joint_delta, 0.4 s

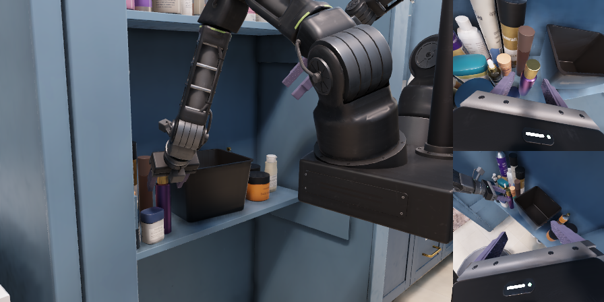R joints 9 -18 9 144 23 23 101, 430 -135 396, 52 39 -76, 77 -61 21, 110. L joints -21 56 -41 121 142 48 22, 591 192 146, 71 -26 -66, -34 -94 0, 68. Torso joints 535. Camera -319 839 476, 70 -68 -21, -69 -72 1

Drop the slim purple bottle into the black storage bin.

R500499499500500501500500 L516554523430520483514500
